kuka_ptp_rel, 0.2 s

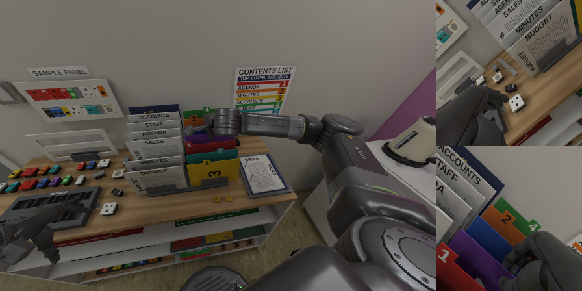R joints 82 51 -79 120 34 -83 74, 524 -203 208, 29 -8 -95, 95 -10 30, 8, tips 15 35 125, 21 58 126, 4 59 126, -13 59 122, -28 60 110. L joints 72 84 -75 137 63 -58 40, 360 269 143, 0 0 -100, -94 34 0, 96, tips 15 12 123, 21 -106 124, 4 -106 125, -13 -107 122, -28 -104 102. Torso joints 332. Base. Camera 76 -34 580, 67 -31 -67, -41 -91 1

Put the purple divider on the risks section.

R: PTP_REL {A1 -0.08, A2 0.11, A3 -0.51, A4 0.11, A5 -0.36, A6 0.27, A7 0.41}
R: GRIP(0.0)
R: SET_thumb({thumb_x 0.1, thumb_y 2.4, thumb_z 0.1})
R: SET_index({index_x 0.0, index_y -4.2, index_z 0.2})
R: SET_middle({middle_x -0.2, middle_y -3.6, middle_z 0.1})
R: SET_ring({ring_x 0.0, ring_y -2.6, ring_z 0.1})
R: SET_little({little_x -0.2, little_y -3.5, little_z 0.1})
